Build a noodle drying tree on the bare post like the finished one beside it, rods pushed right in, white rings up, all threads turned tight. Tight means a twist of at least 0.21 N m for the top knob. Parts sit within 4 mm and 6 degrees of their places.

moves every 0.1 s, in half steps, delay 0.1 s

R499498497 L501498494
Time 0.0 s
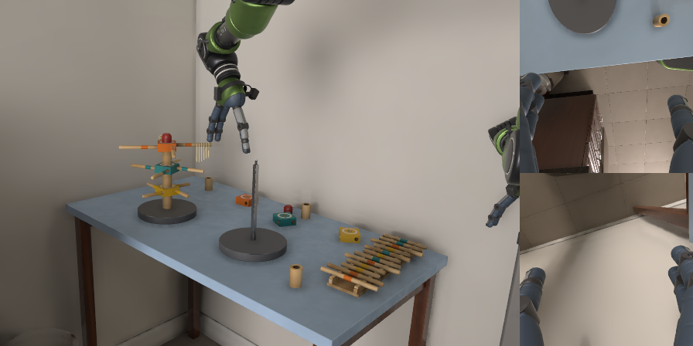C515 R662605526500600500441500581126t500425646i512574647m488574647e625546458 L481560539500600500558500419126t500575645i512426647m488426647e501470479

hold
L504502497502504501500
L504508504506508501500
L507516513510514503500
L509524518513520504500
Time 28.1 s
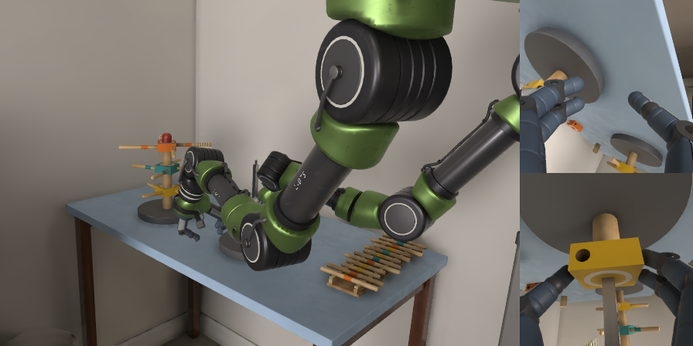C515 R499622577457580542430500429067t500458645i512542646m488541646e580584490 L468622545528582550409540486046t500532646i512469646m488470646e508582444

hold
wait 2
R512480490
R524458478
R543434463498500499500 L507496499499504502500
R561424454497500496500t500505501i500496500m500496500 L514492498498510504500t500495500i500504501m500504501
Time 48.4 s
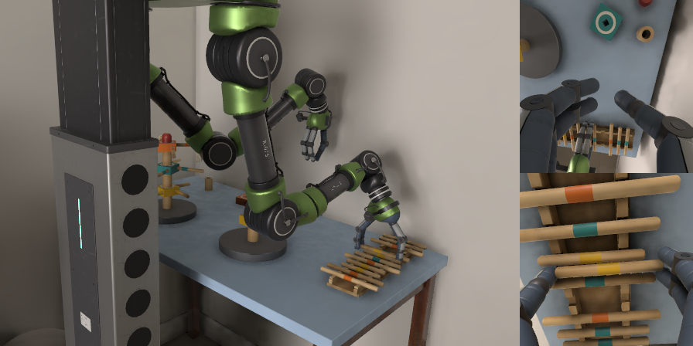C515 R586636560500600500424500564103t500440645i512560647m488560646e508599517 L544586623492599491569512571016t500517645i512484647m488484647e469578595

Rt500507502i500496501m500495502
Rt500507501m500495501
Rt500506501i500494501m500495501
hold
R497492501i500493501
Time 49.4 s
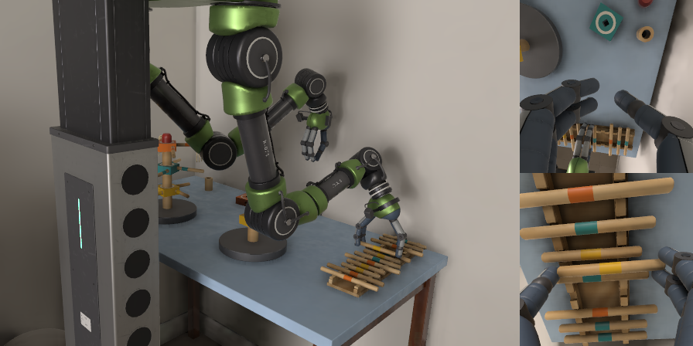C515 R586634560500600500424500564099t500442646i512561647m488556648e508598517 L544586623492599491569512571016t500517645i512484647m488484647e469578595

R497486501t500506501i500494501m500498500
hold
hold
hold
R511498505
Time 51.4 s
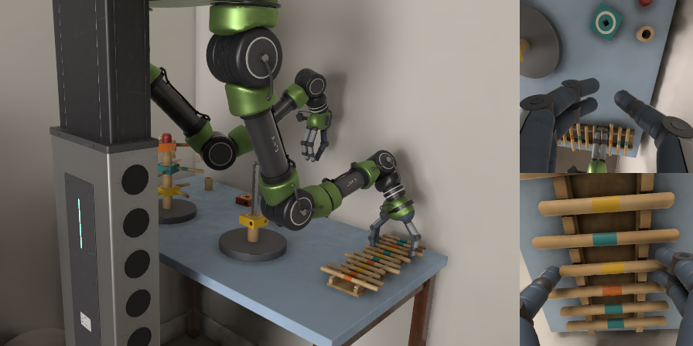C515 R598637566500600500423500564096t500444645i512558647m488556647e517594524 L544586623492599491569512571016t500517645i512484647m488484647e469578595

Rt500487500i500510500m500512500
Ri500509500m500511500
Ri500507500m500509499
Rt500498500m500506499
hold
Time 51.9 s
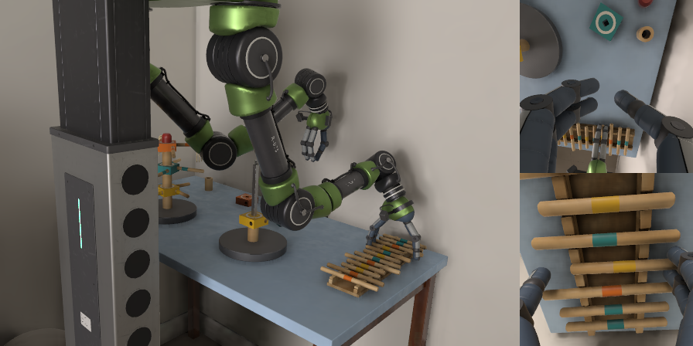C515 R598637566500600500423500564121t500431645i512570646m488569647e517594524 L544586623492599491569512571016t500517645i512484647m488484647e469578595

hold
Ri500499500
Ri500498500
hold
Ri500497501m500501500
hold
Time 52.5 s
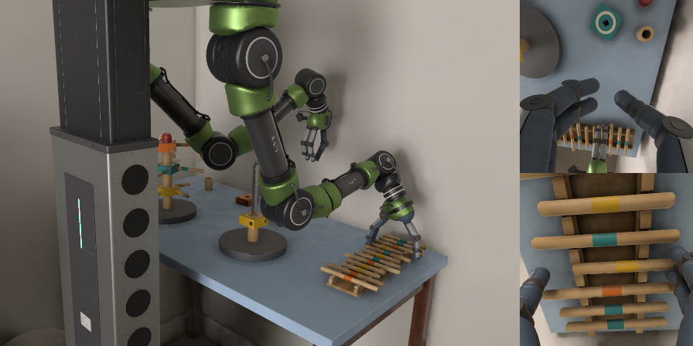C515 R598637566500600500423500564123t500430645i512571646m488570647e517594524 L544586623492599491569512571016t500517645i512484647m488484647e469578595

R498498499i500496501m500500499
R502498496
R505498494i500496501m500501499
R506496492
R506494492
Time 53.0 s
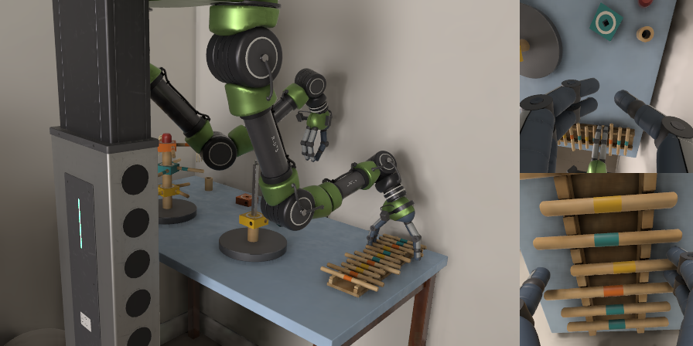C515 R598637566500600500423500564121t500430645i512569646m488568646e518594524 L544586623492599491569512571016t500517645i512484647m488484647e469578595

R505490494
R502486496
R499484497
R498486499
Ri500497501
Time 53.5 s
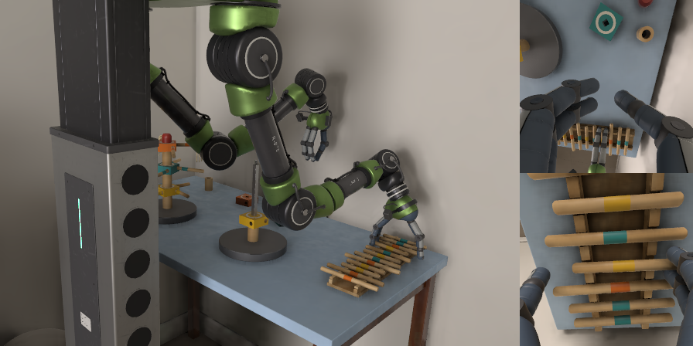C515 R600636565500600500423500564121t500430645i512569646m488568646e518594524 L544586623492599491569512571016t500517645i512484647m488484647e469578595

hold
Rm500503500
hold
Rm500502500
hold
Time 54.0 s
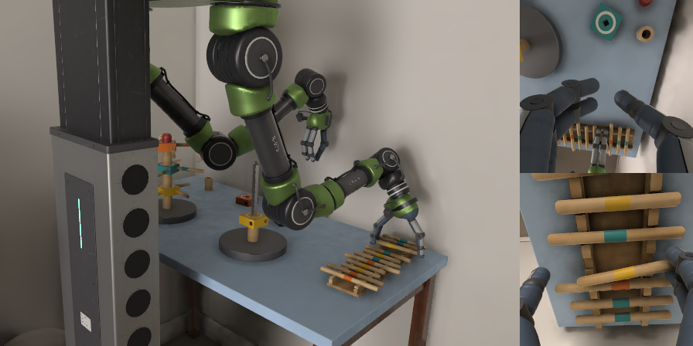C515 R600635565500600500423500564121t500430645i512568647m488570647e519594524 L544586623492599491569512571016t500517645i512484647m488484647e469578595

Ri500499500
R494498495500510500500m500500499
R489500490500518500500
R486500488500526500500
R486500488500526500500i500501500
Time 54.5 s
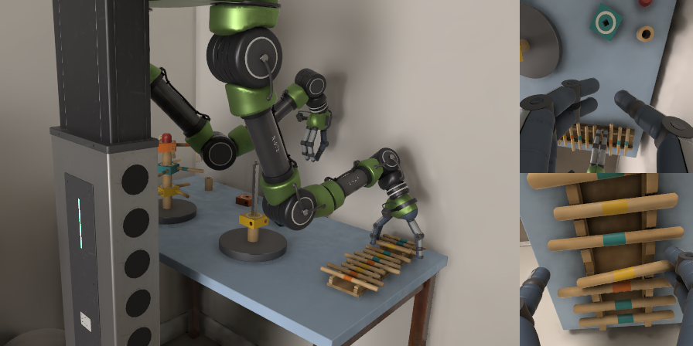C515 R599635564500600500427500569120t500430645i512567647m488569646e519594524 L544586623492599491569512571016t500517645i512484647m488484647e469578595

R488504492501520498500
R492508494500514500500
R495510497m500500501
R498508499m500499501
R499504502498498499500
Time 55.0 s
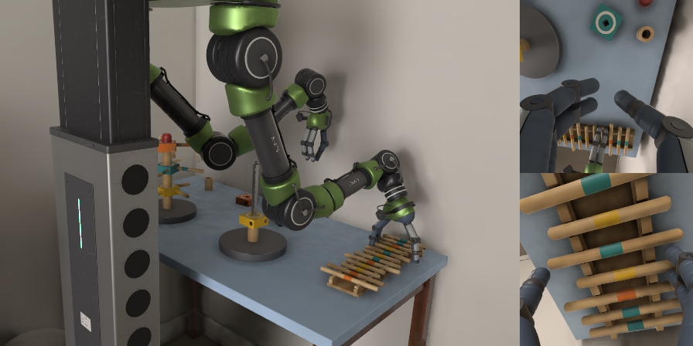C515 R597637562500600500436500577121t500430645i512568647m488570646e518594524 L544586623492599491569512571016t500517645i512484647m488484647e469578595

R499500502499496497500i500501500
R498498504499492497500
R498496504497490496500m500499500
R499494506496490496500i500501499m500498500
R500492509492490494500
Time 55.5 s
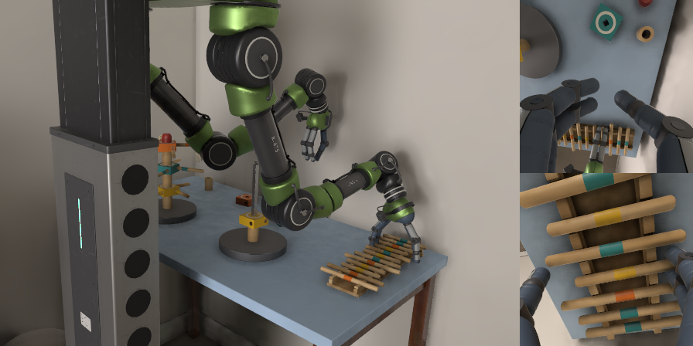C515 R598637563501600499433502574121t500430645i512568647m488569647e518594524 L544586622492599491569512571016t500517645i512484647m488484647e469578595

R498492508491488491500
R497490510489488490500i500502499
R496490509490488488500
R497488510490488488500
R496490507490490488500
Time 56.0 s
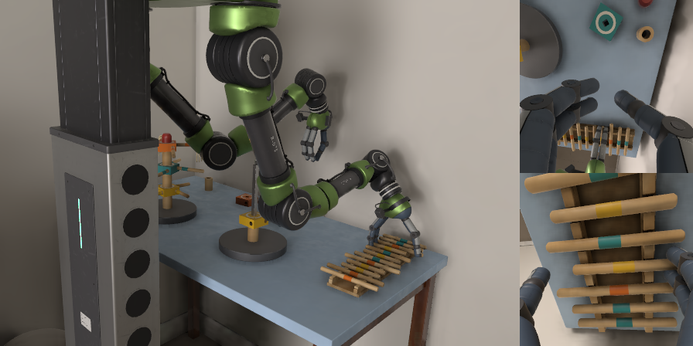C515 R598635565508599492427512568121t500430645i512569646m488568646e516595525 L544586623492599491569512571016t500517645i512484647m488484647e469578595

R496490507492492489500m500500501
R497492505493494492500
R496494504495496493500i500500501
R496496503496496496500i500499501
hold
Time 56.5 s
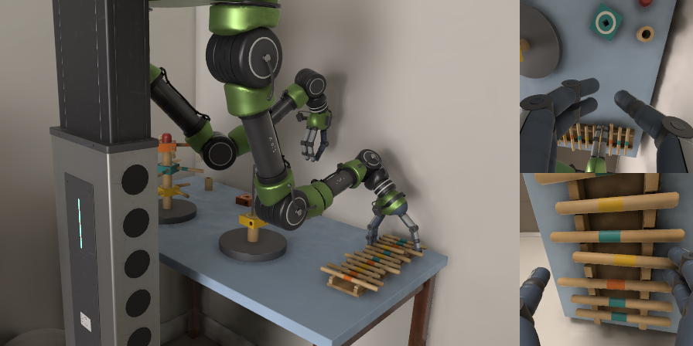C515 R598634566516598487425520563121t500430645i512570646m488568647e514595525 L544586623492599491569512571016t500517645i512484647m488484647e469578595

Rm500501499
Ri500498501
hold
hold
Rm500502499
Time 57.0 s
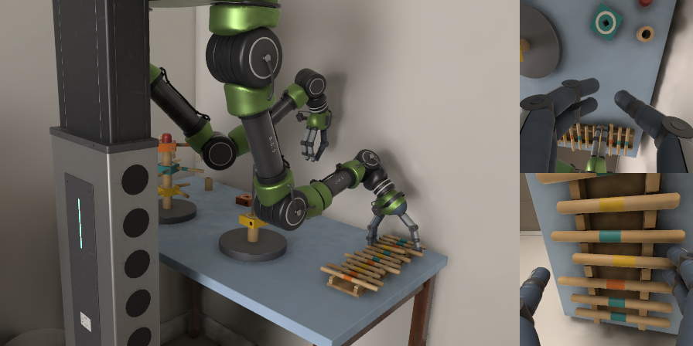C515 R598634566516598486424521562121t500430645i512569647m488567647e514595525 L544586623492599491569512571016t500517645i512484647m488484647e469578595

Ri500498500
hold
Ri500498500m500502499
Ri500498500
hold
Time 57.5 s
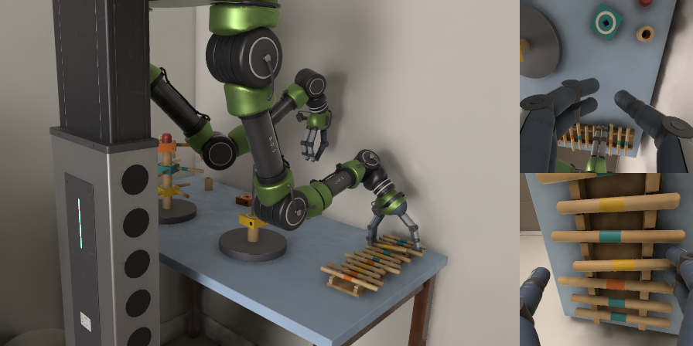C515 R598634566516598486424521562121t500430645i512569647m488568646e514595525 L544586623492599491569512571016t500517645i512484647m488484647e469578595

Rm500502500
Rm500502500
hold
hold
R498474499
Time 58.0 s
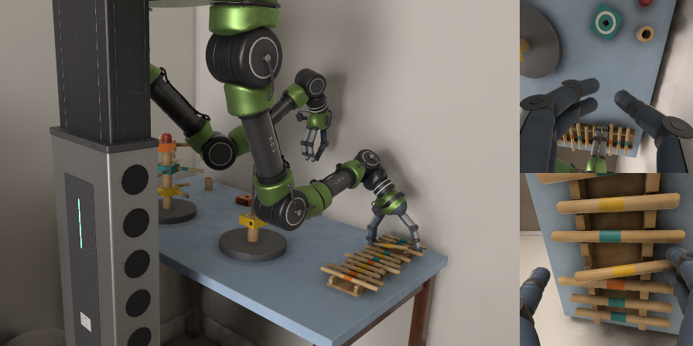C515 R598634566516598486424521562121t500430645i512568646m488569646e514595525 L544586623492599491569512571016t500517645i512484647m488484647e469578595

R497448501i500500501 L496502498499498502500t500504500i500496500m500496500
R497430501504500502500 L492520489488490505500t500510500i500490500m500490500
R492430503509500504500 L486542479474478512500
R484446505523496507500m500499500 L479566470462466519500
R476466508534492508500 L477582462453460523500
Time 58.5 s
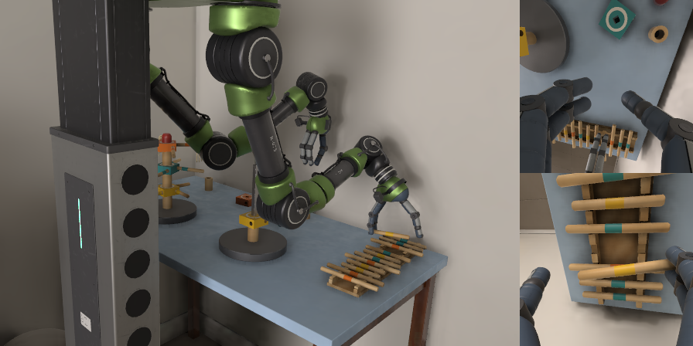C515 R597623566515598490424518562121t500430645i512568647m488570646e515595526 L543590620488598481563522575033t500526646i512476647m488476647e468578595

R459490506545488504500 L479590456449456526500
R444506506551488501500i500500499 L483592454446456527500
R424514500555486494500 L486592451447454530500
R415512496557486488500 L490590448448454532500
R416504494556484486500 L490586444450456533500
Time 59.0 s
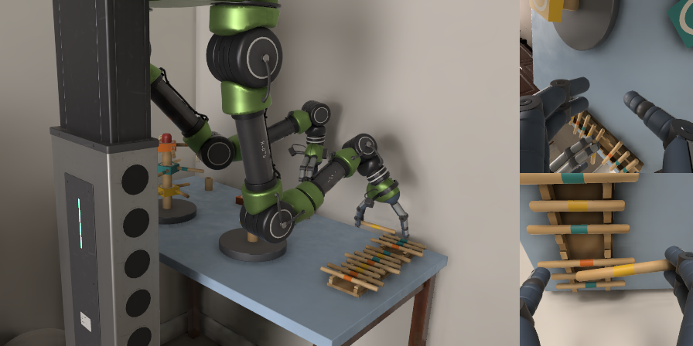C515 R587622568513596526418496557121t500431645i512568647m488569646e505599515 L539610609482579441528562574036t500527646i512474647m488474647e466579599

R428496493555482487500 L489580441450456533500
R453492497551480492500i500501500 L489568437448458532500
R476492499549476495500 L493550434448458532500
R494496499548472497500i500501500 L502522438447456530500
R503502495549468500500 L513498442446454527500
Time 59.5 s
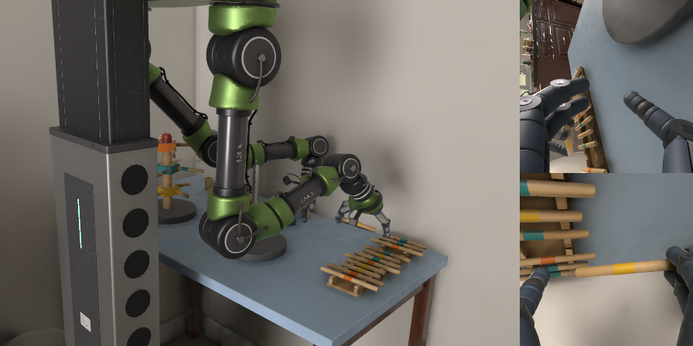C515 R575622569512577563410482540121t500431645i512569647m488569646e484602498 L538625595490545411488588546036t500527646i512474647m488474647e466578601

R503506490548466502500m500499501 L527472451446452523500
R500506487547468503500 L540458460446452518500
R495498488546468512500 L552454472446450514500
R489488490541466520500 L558462482446450509500
R484476496535462529500 L556476486452452507500
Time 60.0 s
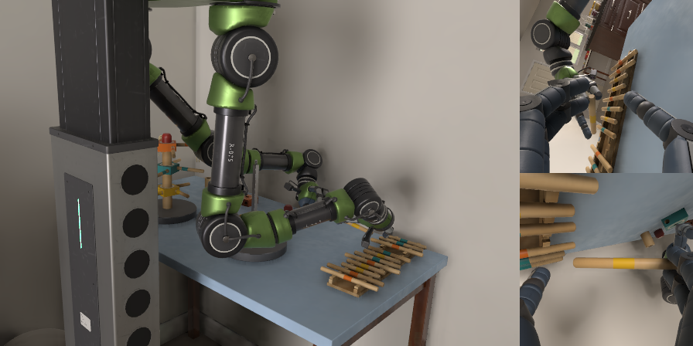C515 R575622567491550586405469508121t500431645i512569646m488568647e480601499 L547618585521507402466594499036t500527646i512474647m488474647e465578603

R479470501530458533500 L554486486462458505500
R479470505523462529500m500501499 L542494483474470503500
R481476506519470525500 L529496478486482502500
R487484505510482516500m500502499 L512498484
Ri500499500
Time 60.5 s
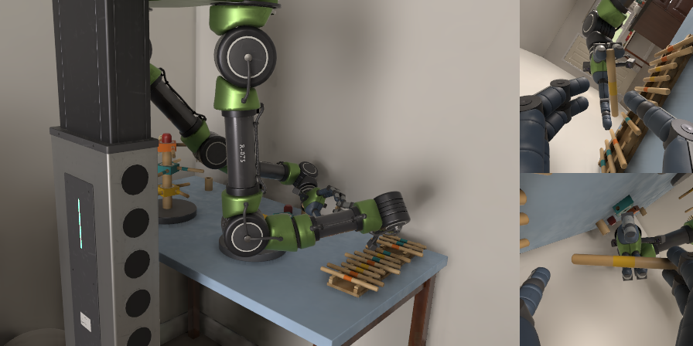C515 R571617568460528587416451476121t500431645i512569646m488567647e493602502 L558615581544486411466589469036t500527646i512474647m488474647e464579602

hold
Rm500502499
L498498499
hold
Ri500498501m500502499
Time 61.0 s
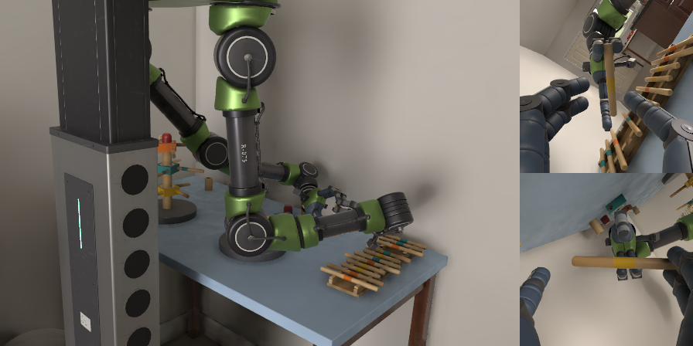C515 R570616568457526587417450474121t500431645i512569646m488568647e495602502 L558615581545486412466589469036t500527646i512474647m488474647e464580602

L496498498
L501498489496502507500
Rm500502500 L504498478493502514500
Ri500498501 L509498469489504521500
Rm500502500 L512498463488504523500
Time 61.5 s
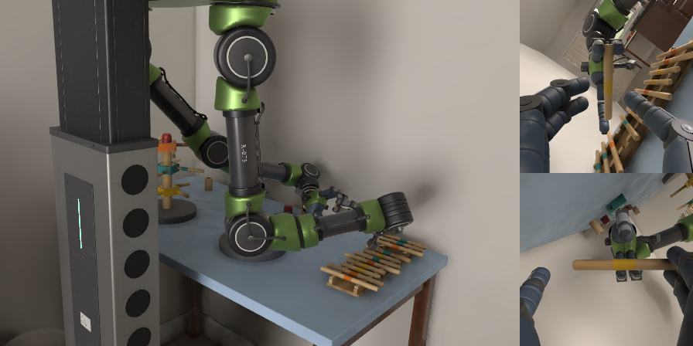C515 R570616568457526587417450474121t500431645i512569647m488569646e495602502 L559615579545486412461586467036t500527646i512474647m488474647e465579602

L515496461491502518500
L514494458496502512500t500496500i500504500m500505500
L513494464t500495500i500505500m500506500
Ri500498500 L508494475t500495500i500505500
L503496486t500495500i500505500m500505500
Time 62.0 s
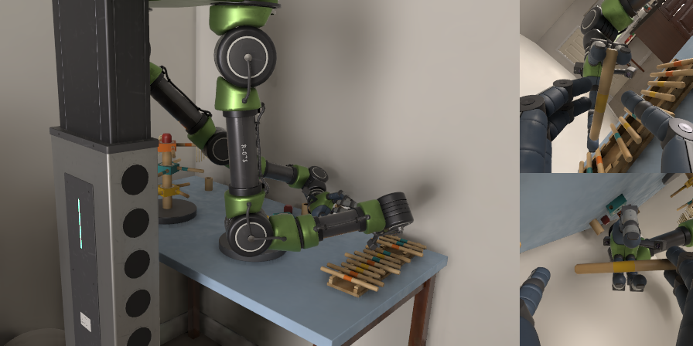C515 R570616568457526587417450474121t500431645i512569647m488569647e495602502 L562614571545487411452580464029t500524646i512478647m488478647e470575599

Lt500493498i500506498m500506498
Lt500497500i500502500m500502500
Lt500493497i500506498m500507498
Lt500487495i500510497m500511496
Lt500477489i500518493m500519492
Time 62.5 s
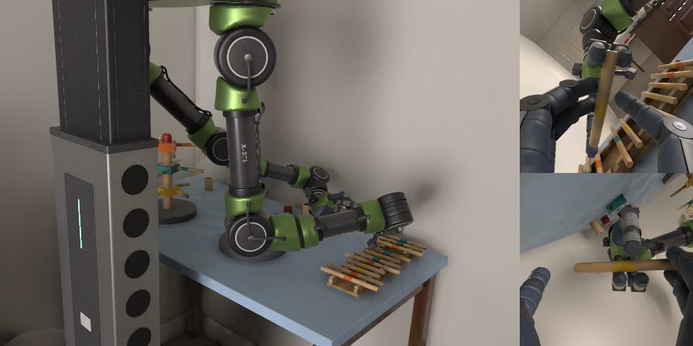C515 R570616568457526587417450474121t500431645i512568646m488569647e495602502 L563614569545487411452580464015t500516644i512484645m488484646e470575598

Lt500477487i500519491m500520491
Lt500482490i500517493m500516493
Ri500501500m500499500 Lt500488494m500513495
L498498499t500513509i500492506m500493506
Lt500510508i500495505m500495505
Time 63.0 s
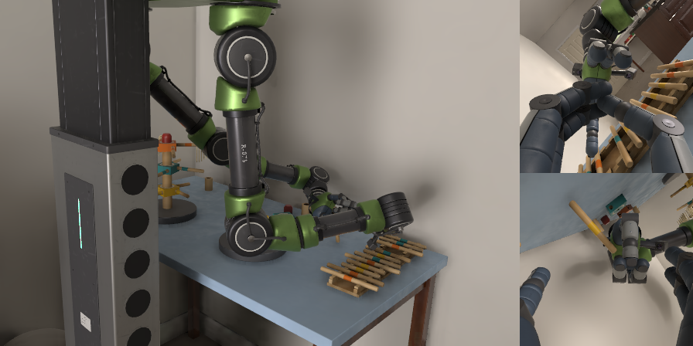C515 R570616568457526587417450474121t500431645i512568647m488569647e495602502 L563614569545487411452580464000t500500637i512497642m488497642e470575598

Lt500508507i500497504m500497504
Lt500501503i500502502m500502502
Lt500497501i500504500m500503500
Lt500497499i500503499m500503499
Lt500485492i500512494m500512494
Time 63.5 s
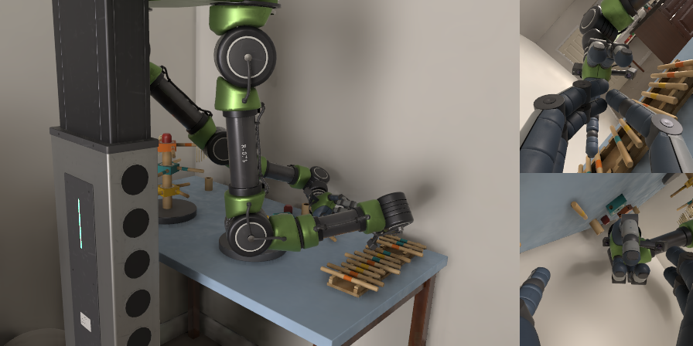C515 R570616568457526587417450474121t500431645i512568647m488569647e495602502 L563614569545487411452580464000t500507646i512494647m488495647e471575598

Lt500476484i500520489m500520489
R501498494 L490500511t500475484i500520489m500521489
R505494485 L480502532t500483491i500514493m500514493
R513490469t500508500i500492500m500492500 L474502543505504498500t500488493i500510495m500510495
R520486452t500512500i500488500m500488500 L476496535517512493500t500500499i500499499m500499499
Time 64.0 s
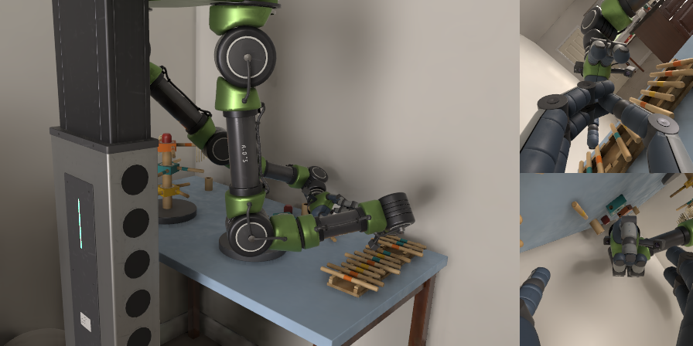C515 R571616566457526587417450474121t500431645i512568647m488568647e495602502 L561615572545487411452580464000t500501642i512499644m488499645e470575599

R521486439t500512500i500488500m500488500 L485490513530524488500t500513502i500488501m500488501
R521488430500498500500t500511500i500489500m500489500 L498482486543536481500t500517503i500484502m500484502
R518492428t500511500i500488500m500488500 L509478469551542478500
R512496430t500512500i500488500m500488500 L515478461554546477500i500492502
R507500432500498500500t500511500i500489500m500488500 L518480460555548478500
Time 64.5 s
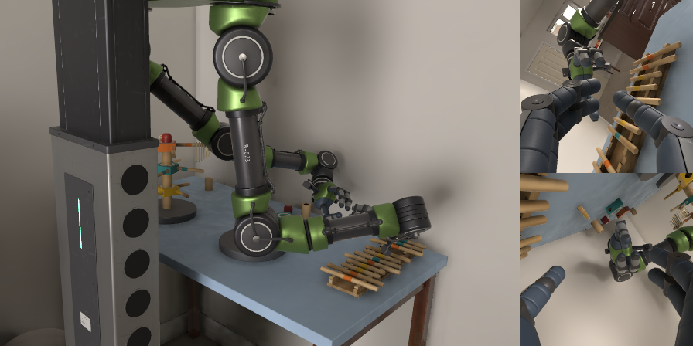C515 R576613553457526586418450474084t500449646i512550647m488550647e499601501 L560613572524509403458591498015t500517645i512484646m488485647e474572600

R504498433t500511500i500488500m500488500 L520480461555548478500t500501500m500499500
R503498435499498502500t500512500i500488500m500488500 L520484459554548476500i500501500
R503498436t500512500i500488500m500488500 L520486456553548475500t500499501
R502498438t500512500i500488500m500488500 L519492453553548475500m500501500
R501496440t500512500i500488500m500488500 L517496448553548475500
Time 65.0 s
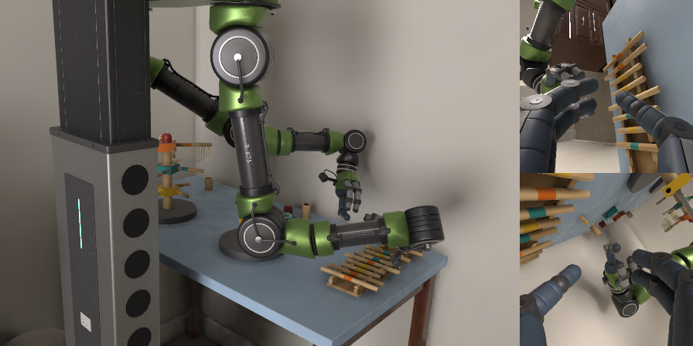C515 R577614538456526586418449473049t500466646i512533647m488533647e503601499 L564611563494546412482587547018t500518645i512483647m488483647e485561591

R500496442i500492500m500492500 L517502444553548475500t500499500
R501498445t500505499i500497499m500497499 L519506440554548473500
R501500445t500503500i500497500m500497500 L519514436554546473500
R501500445t500502500 L516520432554546473500
R503500445t500505498i500496499m500496499 L511524429554546471500
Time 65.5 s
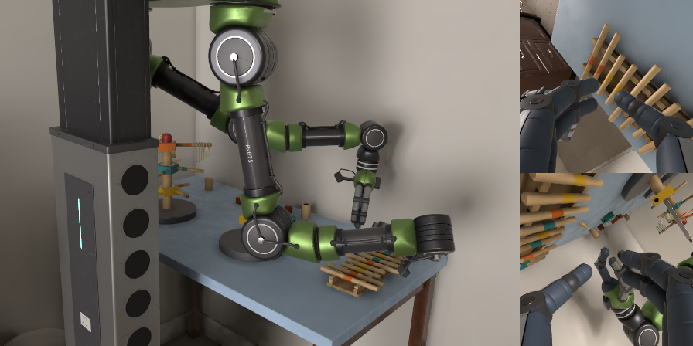C515 R578614525456526586418449473029t500477645i512523647m488523646e505600497 L569613551479579443520561577016t500517646i512484647m488484647e490555575

R501500449t500501500i500499500m500499500 L504528428554546469500
R502500452t500504499i500497499m500497499 L494532430550542467500
R501500453501502498500t500500501i500498501m500499501 L485532437547540468500
R501502453t500502500i500498500m500498500 L477538448539532470500
R501504458t500499501 L477544462529524477500
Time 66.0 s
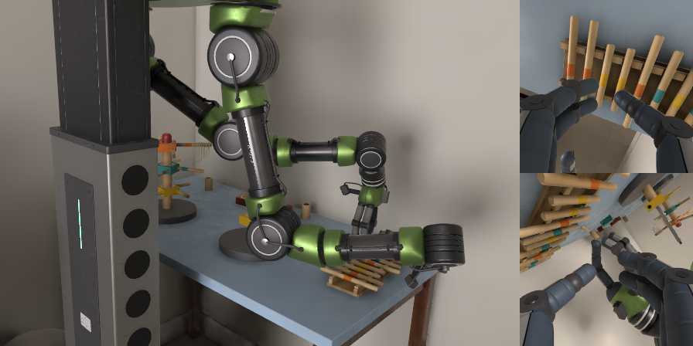C515 R579614514456525586418449473023t500480645i512520646m488520646e509599494 L569621537487598483556521580016t500517646i512484647m488484647e484561557

R501502467 L480542477517514484500
R500500482 L488526488
hold
hold
hold
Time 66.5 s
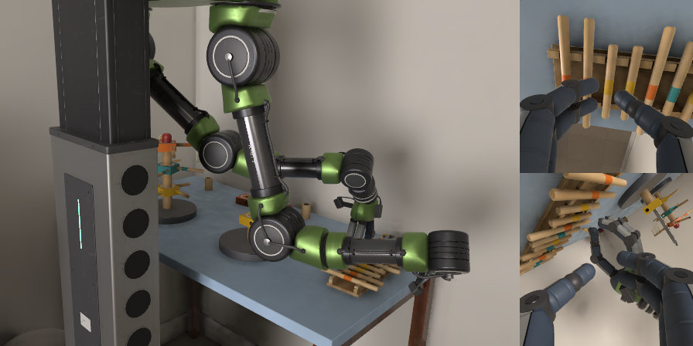C515 R580615509457526586418449474023t500480646i512519646m488519646e511599492 L566627533496600494564507576016t500517646i512484647m488484647e476569552

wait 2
L497510501
L496522503
L496532503503502499500
L496534503
L497536501
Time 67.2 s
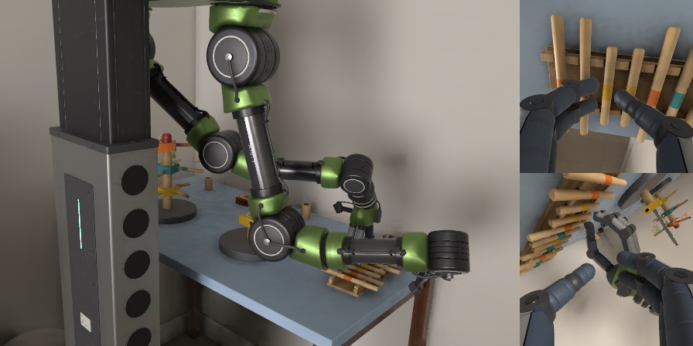C515 R580615509457526586418449474023t500480646i512519646m488519646e511599492 L566631534496600495565507576016t500517646i512484647m488484647e476569553

L497536501t500499500i500502500m500501500
L498530499m500502500
L497522501t500499500
L497512501
hold
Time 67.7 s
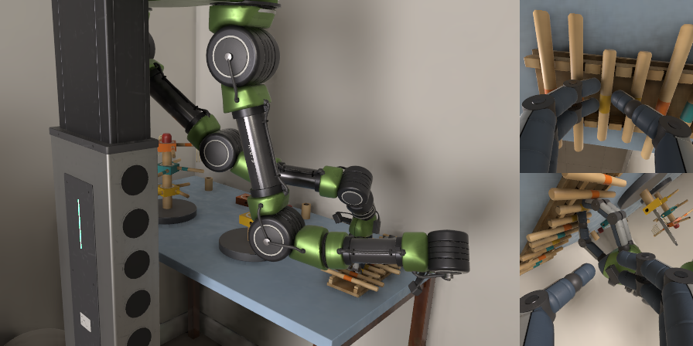C515 R579615509457526586418449474023t500480646i512519646m488519646e510599492 L566637534496600495565506576011t500513645i512486647m488486647e477568552

hold
Lt500504501
Lt500492497i500509497m500508497
Lt500481490i500518492m500517492
Lt500473484i500524488m500524489
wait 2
